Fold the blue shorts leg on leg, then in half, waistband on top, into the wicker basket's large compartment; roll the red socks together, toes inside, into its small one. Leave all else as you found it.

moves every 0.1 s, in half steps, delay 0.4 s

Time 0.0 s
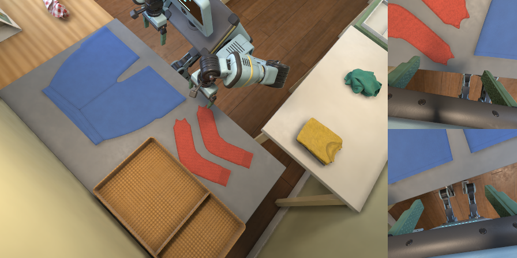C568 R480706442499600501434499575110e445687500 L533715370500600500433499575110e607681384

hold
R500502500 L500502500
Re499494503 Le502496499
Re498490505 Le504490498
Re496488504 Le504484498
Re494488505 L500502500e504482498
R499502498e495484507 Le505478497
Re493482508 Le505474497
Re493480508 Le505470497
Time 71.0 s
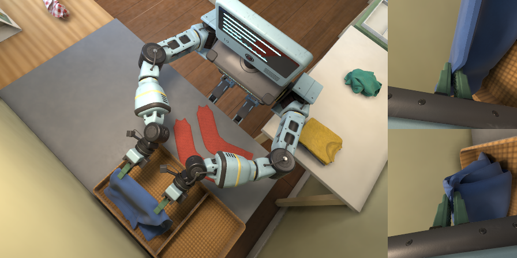C568 R460717283443552437535585539007e481686394 L495717251443552436535585539007e603690293

R514526518511500490500 L516526519511500490500
R515524517509500491500 L514526515511500490500
R510516511506500495500 L509516509
hold
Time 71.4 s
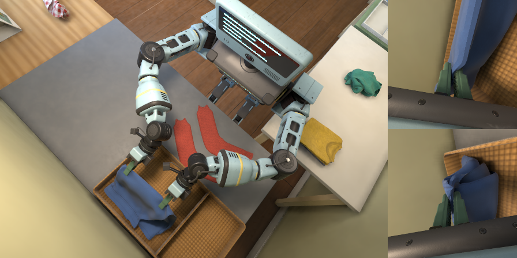C568 R464723287448562441541579546007e479687395 L499723256448562441541579546007e605690292

hold
L500500500
hold
hold
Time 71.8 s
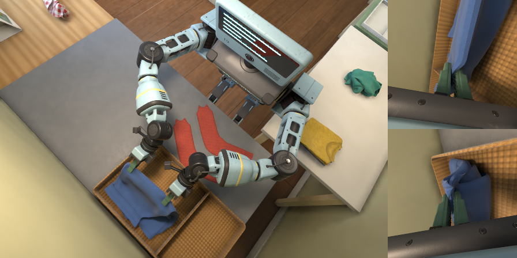C568 R466727289450567444544575550007e479687396 L501726258450567444544575550007e605691292

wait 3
R507510510506500495500 L509510509506500495500
R515522517511500490500 L517522516511500490500
R517526520512500489500 L519526520512500487500
R517526520512500489500 L519524520512500487500
R517524520512502489500e500498500 L519524520512500489500
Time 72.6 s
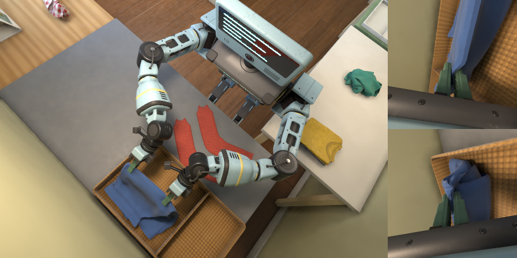C568 R467727290452568445545573551007e479687396 L502727259451568446546573551007e605691292

R516524519512502489500e499498498 L518524518512498489500
R516522519512500489500e499502498 L517524516512500489500
R516526519514500488500e499504498 L517526516512500487500
R515520517512500487500e500502496 L517520516512500487500
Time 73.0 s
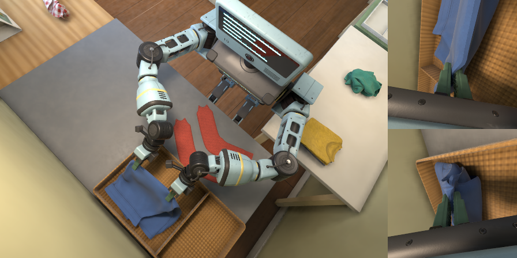C568 R471733294457577452551564557007e478688396 L506733263457577452551564557007e606692291

R515520517512500489500e499508498 L516518519512500489500e496496502
R514520518511500490500e499506498 L515520517511500490500
R514522515509500491500e499508498 L514520515509500491500
R514522515510500493500 L514524515509500491500
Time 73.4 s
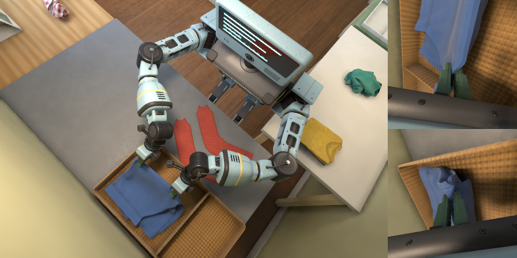C568 R474738298464584460556554563006e478689396 L509738267464584460556554563007e606693291

R513520516508500494500 L513520513508500494500
R514518515507500492500 L513518513508500494500
R513520516509500491500 L514520515507500492500
R512520514510500493500 L513520513507500492500
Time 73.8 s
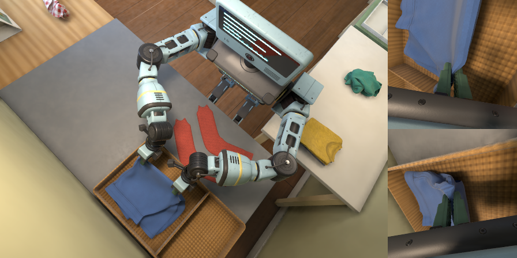C568 R477743302470589466559545567006e478690396 L512743271470589466560545566007e606694291

R511520512508500494500 L513520513509500491500
R511518512508500494500 L513518512509500491500
R511516512508500494500 L511516512508500494500
R506510508504500496500
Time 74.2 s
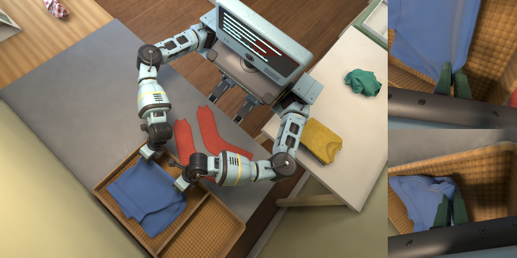C568 R480747305475593472562538569006e478692396 L515747274475592471562538569007e606695291

L504502503
hold
L502500499501500497500
hold
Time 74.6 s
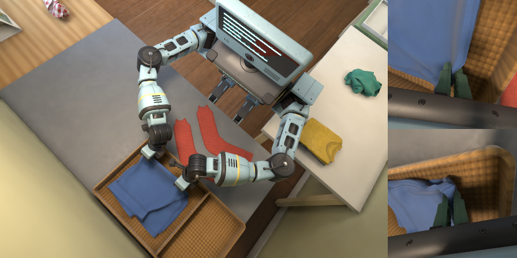C568 R482750307479595476563532571006e478694396 L517750276479595477563532571007e606697291

L500500500500500500500
hold
R501500502502500499505 L502500499500500500504
R502502504 L503502501
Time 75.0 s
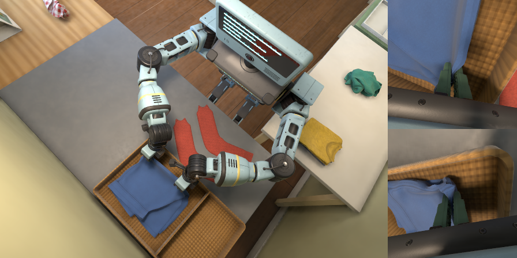C568 R482750307479595476563531571006e478694396 L517750276480595477564531571007e605697291

R504504504502500499513 L504502504502500499516
R504502504 L505502506
R504500504502500499511 L504502504502500499511
R504500504 L504502504
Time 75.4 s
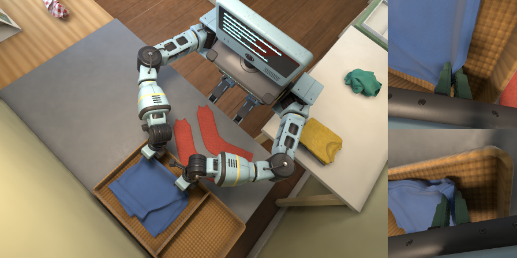C568 R482750307480595477563531571012e478694396 L518750276479595477563531571012e606697291

R504500504501500497500 L503500505501500497500
R504496504 L504494507503500496500
R505490506503500496504 L505488506503500496504
R505480506 L506480504504500498500
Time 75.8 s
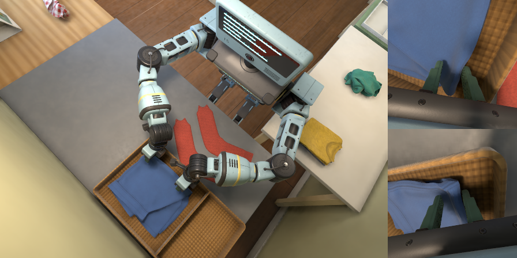C568 R484751309480596478563530572034e478694396 L519751277480595478564530571034e606697290

R504474504504500498500 L504476504504500498500
R505470506505500497500 L505470506503500496500
R507468505504500496504 L505466506503500496504
R508460507504498496500 L510460506504496496500
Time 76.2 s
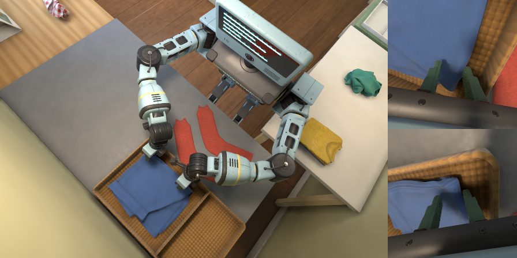C568 R484749310482596479564527572038e477693396 L520748278482596480564527572038e606696291

R511452508506494495500 L514454506508494494500e500468504
R512444510508492494500 L520446503508492494500
R513442512508492494503 L525442501506492495503
R515450512506492495500 L530450501506492495500
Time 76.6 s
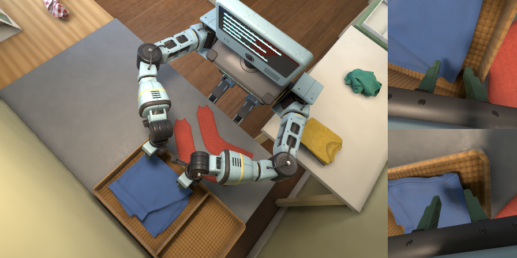C568 R486741311485597483564523573042e478689396 L521741280485597482564523573042e606693291

R519462515506492495500 L531460500506490495500
R522476516507486496500 L534474501506484495500
R526484516505478497500 L538484499505476497500
R534488519505474497500 L544490498505470497500
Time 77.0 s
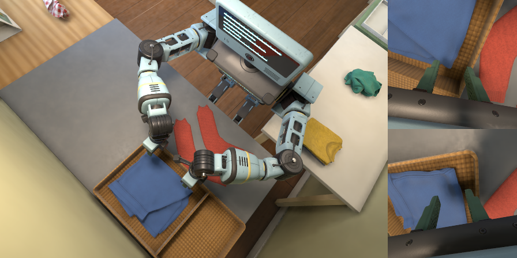C568 R489729314490599487560516578045e479684396 L526729280489599487560517578045e608686291

R539490519506474499500 L549490495505470497500
R544490520506474499500 L553490493506472499500
R551492521505474497500 L559492493506470499500e552492487
R555494524505474497500 L564494490506470499500
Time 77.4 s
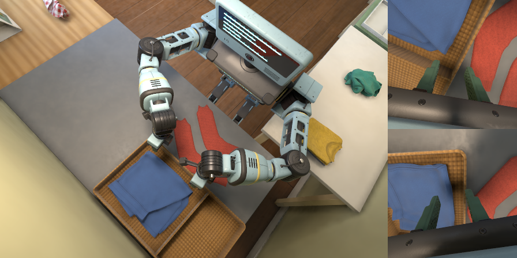C568 R494725318494599490548511587045e479682397 L535725280494599490547512588045e613684290

R559494524505474497500e504488500 L570492487505472497500
R566494525506474499500 L576494486505472497500
R572494526506474499500 L580496486506470499500
R576496526505474497500 L584498484504470500500
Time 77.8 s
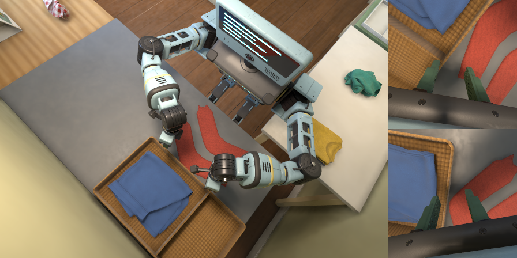C568 R505723322497600493530507595045e479681397 L547723279496600493526507596045e624683287

R580498529505474497500 L588498483505472497500
R585498531505474497500 L591498481505472497500e578502503
R582498528505476497500 L588498483505472497500
R549500518504486498500 L555498490504482498500
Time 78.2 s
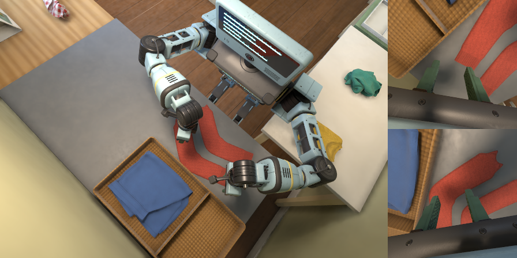C568 R520722328499600497511503599045e482679395 L565722276498600497504504600045e640685285

R517502507 L519500497
hold
R497500499500500500500
hold
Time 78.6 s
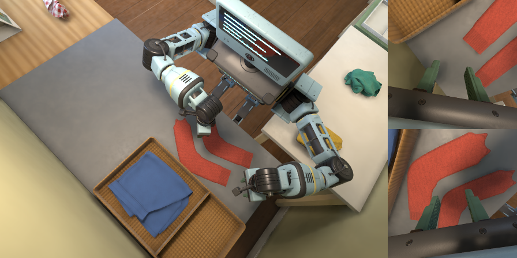C568 R536722334500600500495500600045e485678392 L582721273500600500486500599045e655686286

hold
R500500500 B499499501
B497495504
B494490508
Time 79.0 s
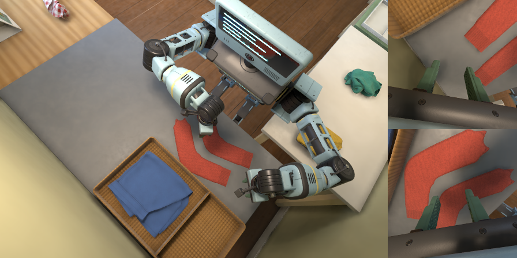C568 R536722334500600500494500600045e485678391 L582721273500600500485500599045e655686286

B490485513
B486480517
B484476520
B482473523
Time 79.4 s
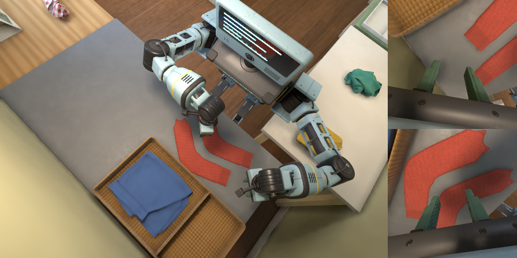C568 R536722335500600500493500600045e485678392 L583722275500600500484500599045e656686289

B479469526
B478466529
B477464531
B476463531
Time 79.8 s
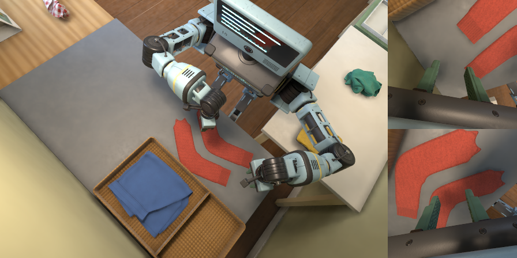C568 R538722343500600500487500599045e484678397 L589721286500600500478500598045e660686304

B476463531
B476464532
B476464531
B477466529
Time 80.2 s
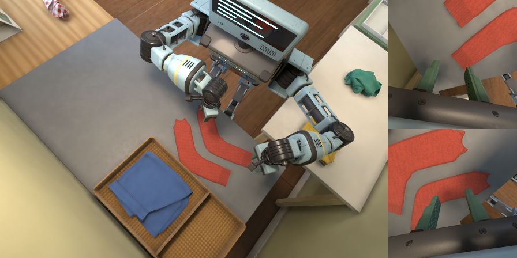C568 R540722355500600500478500598045e481678404 L595721302500600500470500595045e665686327

B479468527
B481471525
B484475522
B486479518
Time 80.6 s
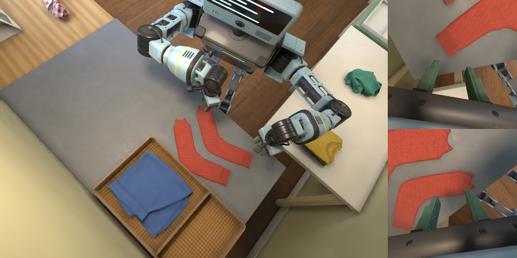C568 R541722368500600500469500595045e477678410 L601721320500600500461500592045e668686352

B489484514
B492489510
B496493506
hold
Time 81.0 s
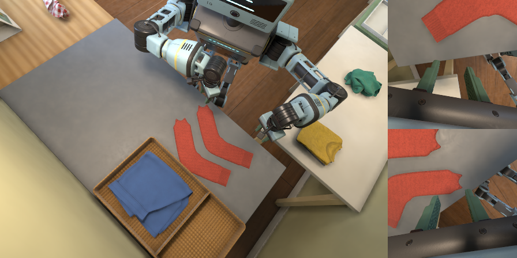C568 R540722376500600500463500593045e474678414 L604721333500600500455500589045e668686369

hold
hold
hold
hold
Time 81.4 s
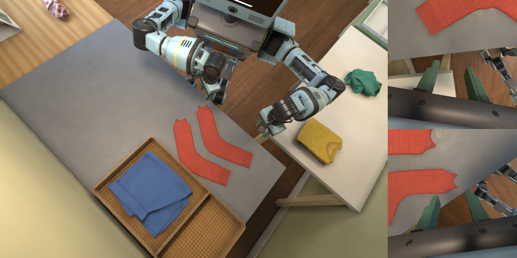C568 R540722379500600500461500592045e473678415 L604721337500600500453500588045e668686374

hold
hold
R505514497500502500500 L500514487498488501500
R509530495500504500500 L498530474497478504500
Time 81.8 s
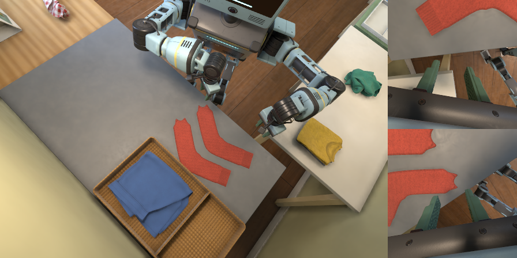C568 R540722379500600500461500592045e473678415 L604721337500600500453500588045e668686374

R512536496500506500500 L499536467496474504500
R512534496500506500500 L499534467496472504500
R512534496500506500500 L498534470496472504500
R511534495500506500500 L498534470496474504500
R509534495500506500500 L498534470496474504500
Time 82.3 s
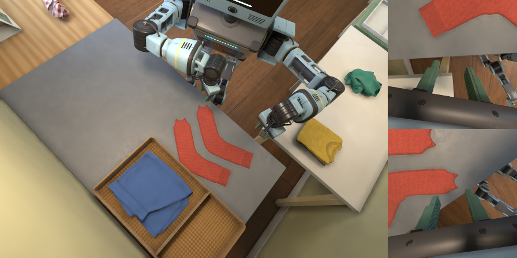C568 R541726378500600500463500593045e474681414 L604726333499600499444500583045e668688373

R509534495500506500500 L499534467495474503500
R512534496500504500500 L497534468495474503500
R511534495500506500500 L498534470496474504500
R511534495500506500500 L498536470496474504500e496510497
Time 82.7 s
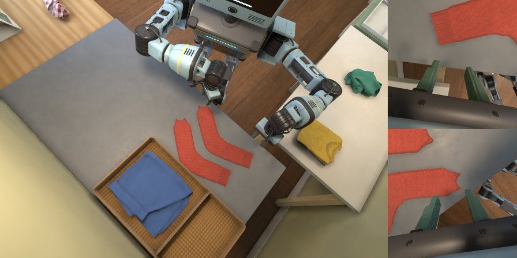C568 R544733377500600500467500594045e476684412 L604733326497600495428501569045e667691372

R512534496500506500500 L500534469496474504500e494504496
R512534496500506500500 L497532468496474504500
R509532495 L498532470495474503500
R505518497499502498500 L500520482496484502500
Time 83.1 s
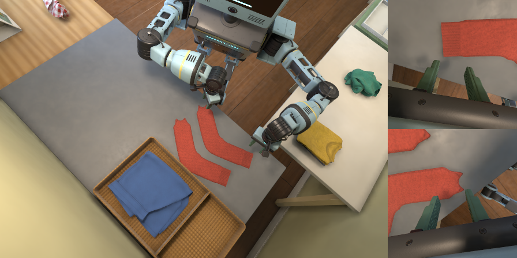C568 R546741376500600500471499596045e478688411 L604741319496600491415501553045e666694371

R502506499
hold
hold
R498512501498500501500 L496514500501500502500
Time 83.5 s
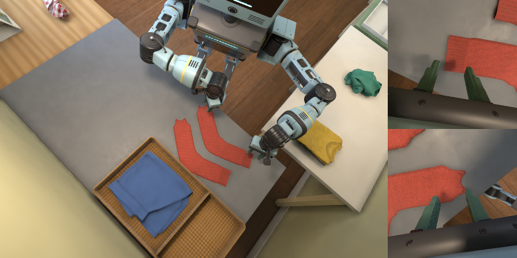C568 R548748375500600501475499597045e479691410 L604748313496599487407500536045e664696370

R495524503496500500500 L491526500502500504500
R494528501 L491530500502500504500
R494526501495500498500 L491524500500500504500
R496524502 L495522498503500505500
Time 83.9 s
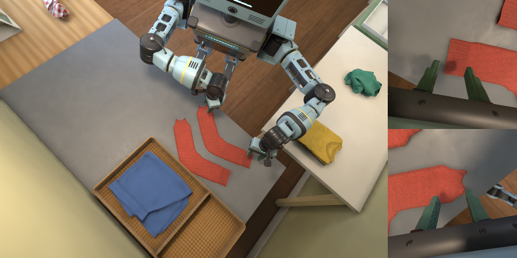C568 R548748375500600500475500597045e479692410 L604748313495599487406500535045e664697370

R499520503497500499500 L497520499503500505500
R500518500497500499500 L498518501
R499516498 L500516500
R500514500 L500514500
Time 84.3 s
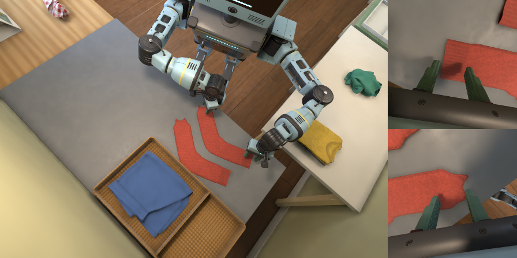C568 R547754376501600496475504597045e477695410 L602754313492599488406497535045e664700370

R500512500 L500512500
hold
hold
hold
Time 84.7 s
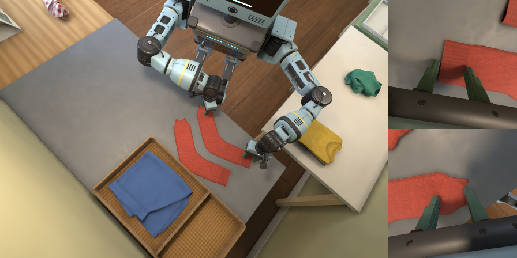C568 R547758376501600495475505597045e476697410 L602758312490599489406495535045e664701370

R499504498500500500493 L498500501500500500493
R500504496500500500490 L496500500500500500490
R502504495500500500490 L494500501500500500493
R502504495500500500490 L495502503500500500490
R501504493 L495502503
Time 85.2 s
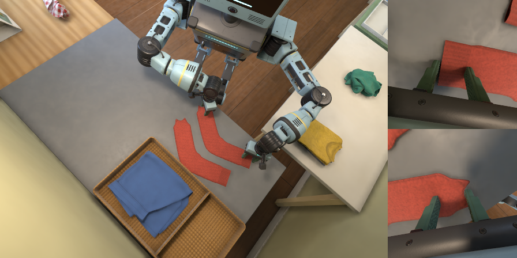C568 R547759376501600495475505597045e476697410 L602759312490599489406495535045e664702370

R501504493500500500494 L494500501500500500495
R502504495e504496498 L494500501
R502502495500500500494e505494497 L495502503500500500493e497496499
R503502492 L495502503
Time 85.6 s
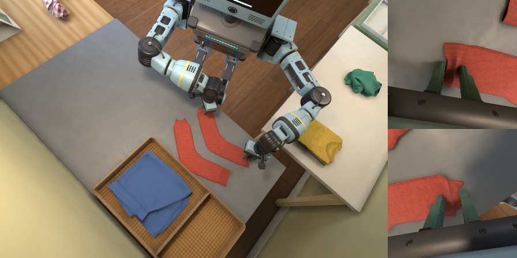C568 R547759375501600495475505597025e477697410 L600759313490599489406495535025e663702370

R503504492500500500493 L494500501500500500493
R501502493500500500493 L494502501500500500493
R500502496 L495500503
R500502496 L496500502
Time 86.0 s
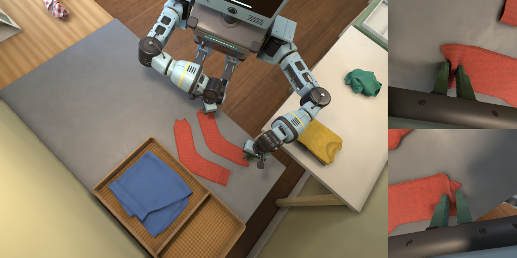C568 R548759374501600495475505597014e478697410 L599759313490599489406495535013e663701369

hold
hold
R500502500
hold
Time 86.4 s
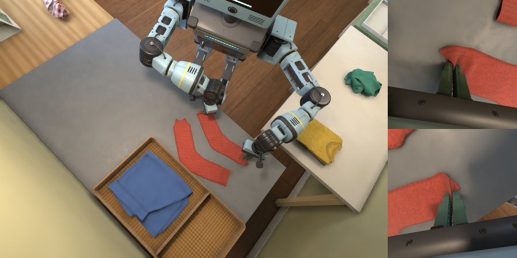C568 R548759372501600495475505597004e479697409 L598759314490599489406495535004e662701369

hold
L500502500
hold
L499502498
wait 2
L500502500
R499492498 L498492501
R501474497503500501500 L497474499497500499500
R500460496 L495458498496500497500
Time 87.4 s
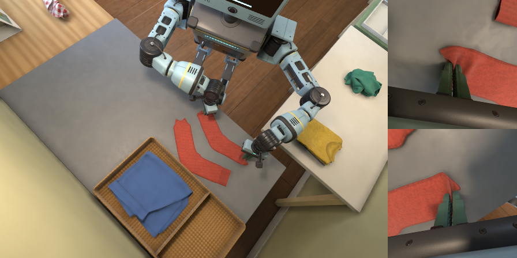C568 R548759372501600495475505597004e479697409 L598759314490599489406495535004e662701369

R497456495503500501500 L493456499496500497500
R494458492 L491458496496500497500
R493460490503500501500 L488462495496500497500
R493462490505500502500 L487464493496500497500
R492464488 L487464491496500497500
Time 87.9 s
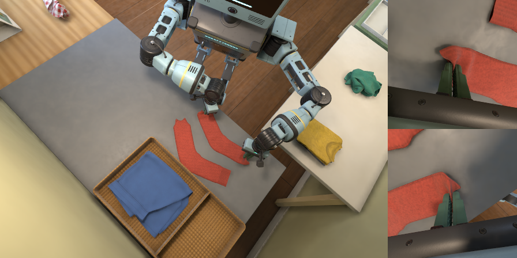C568 R548753371501600496475504597004e479693409 L597753314491599487406496535004e661698369

R489466488503500501500 L484466490495500498500e485478497
R484468486 L478468488492500502500
R478468482 L474468484490500503500
R470468477 L469468480490500503500
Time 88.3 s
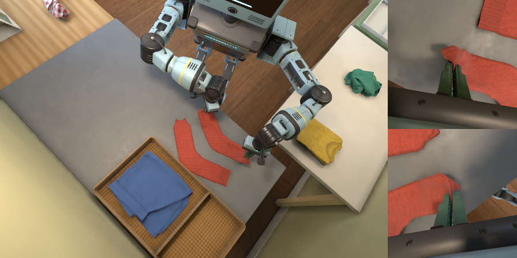C568 R546744369500600499475500597004e481689410 L594744312493599484406499535004e658695368

R466468472 L464466473489500505500
R463470472 L460468471489500505500
R460472471 L457472468490500503500
R458476470 L456476466490500503500
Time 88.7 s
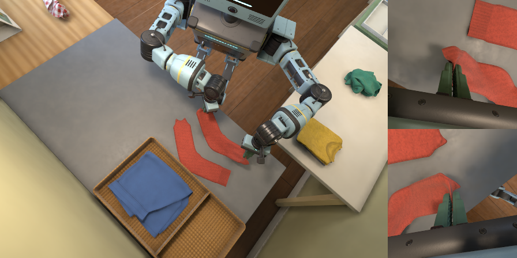C568 R542737366500600500475500597004e480686411 L590737309492597479406500535004e654691366

R457482468 L456482466489500505500
R461488468 L459488467489500505500
R463492467 L460494466488500504500e462492497
R461498464 L460500464488500504500
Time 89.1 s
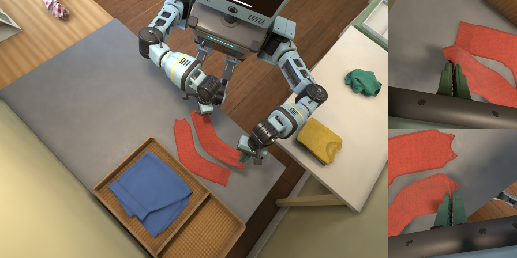C568 R534730359500600500475500597004e478684412 L581731302490595471406500535004e645689364

R458504461 L459502463491500505500
R457510459 L457506459491500505500
R456510457498500501500 L456510457488500504500
R456512457 L454514458490500503500
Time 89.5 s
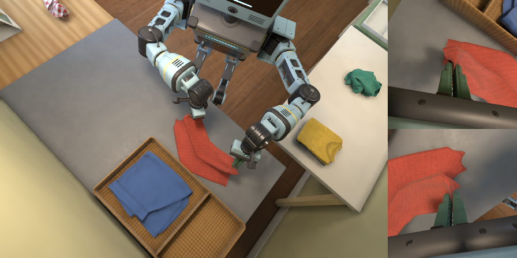C568 R526728352500600500475500597004e479684411 L572728295487592464406500535004e637688363

R458514461 L458514461490500503500
R462514465 L462514465489500505500
R473514473 L473514473489500505500
R482516482 L482514482490500503500
